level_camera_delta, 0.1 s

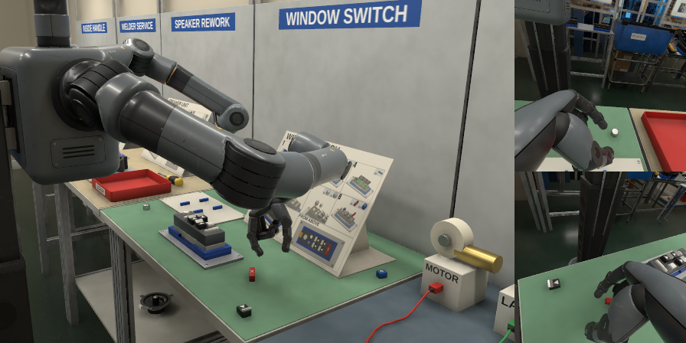R 39 424 958, 16 92 -36, -94 26 23, 23, tips 17 19 124, 26 74 125, 6 44 75, -13 40 67. L -223 357 1452, -45 74 50, 65 -11 75, 15, tips 17 -25 123, 25 -68 125, 6 -44 75, -13 -41 66. Base. Camera 521, 0 26 97, 100 -2 0

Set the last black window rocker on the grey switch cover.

R494515484500532509499t500500500i500500501m500500500r500500500 L500500500500500500501t500500500i500499500m500500500r500500500 B500500500
